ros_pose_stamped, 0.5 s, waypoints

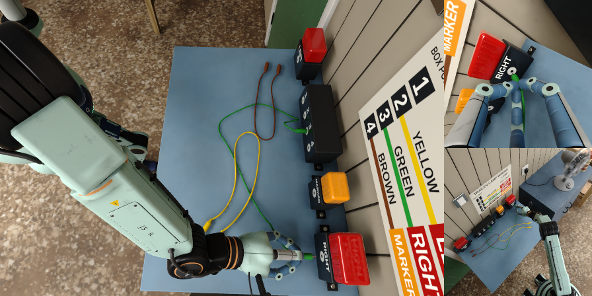R 658 -370 49, 91 -1 -41, -41 -1 -91, 3, tips 0 -7 143, 10 3 145, -10 3 144. Base. Camera 492 -363 628, -1 39 -92, 100 4 0
pose: {position: {x: 0.6584, y: -0.3703, z: 0.0494}, orientation: {x: -0.595, y: 0.593, z: -0.389, w: 0.377}}
gripper: {position: 0.0028}
thumb: {thumb_x: 0.0000, thumb_y: -0.0075, thumb_z: 0.1434}
index: {index_x: 0.0096, index_y: 0.0033, index_z: 0.1445}
middle: {middle_x: -0.0101, middle_y: 0.0027, middle_z: 0.1444}
base: {forward: 0.0000, left: 0.0000, turn_left: 0.000}

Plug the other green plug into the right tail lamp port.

pose: {position: {x: 0.6631, y: -0.3709, z: 0.0506}, orientation: {x: -0.609, y: 0.594, z: -0.373, w: 0.369}}
gripper: {position: 0.0000}
thumb: {thumb_x: 0.0000, thumb_y: -0.0064, thumb_z: 0.1424}
index: {index_x: 0.0017, index_y: 0.0012, index_z: 0.1408}
middle: {middle_x: -0.0013, middle_y: 0.0008, middle_z: 0.1402}
base: {forward: 0.0000, left: 0.0001, turn_left: 0.000}
